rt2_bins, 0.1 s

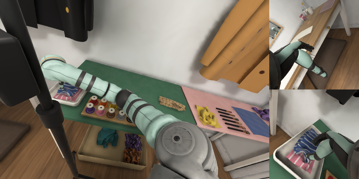R 680 -270 72, 12 7 -99, 59 -81 2, 40, tips 13 13 104, 17 66 106, 3 66 105. L 666 221 168, 0 0 -100, -99 -16 0, 81, tips 13 10 103, 18 -89 104, 3 -89 105. Base. Head -55 30. Camera 213 -74 498, 31 -71 -63, -78 -57 26

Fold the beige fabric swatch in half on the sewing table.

0 128 128 129 128 128 128 128 128 128 128 128 128 128 128 128 128 128 128 128 128 128 128 0 128 128 128 128 128 128 128 128 128 128 128 128 128 128
